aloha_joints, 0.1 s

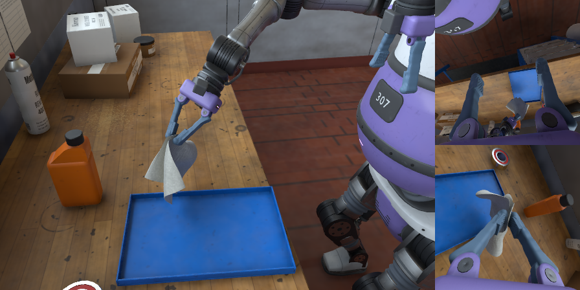R joints 96 -2 -109 54 -97 36 13, 709 93 199, 60 41 -68, 72 -64 25, 3. L joints 116 40 -77 130 -55 98 -85, 274 141 341, 0 0 -100, 0 100 0, 100. Torso joints 233. Camera 709 722 645, -12 -79 -60, -99 15 0
[2.026, 0.694, -1.340, 2.268, -0.961, 1.719, -1.477, 1.00, 1.680, -0.027, -1.897, 0.946, -1.701, 0.625, 0.221, 0.03, 0.233]

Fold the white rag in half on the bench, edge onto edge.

[2.026, 0.693, -1.341, 2.268, -0.961, 1.719, -1.477, 1.00, 1.680, -0.025, -1.897, 0.947, -1.701, 0.625, 0.221, 0.00, 0.233]
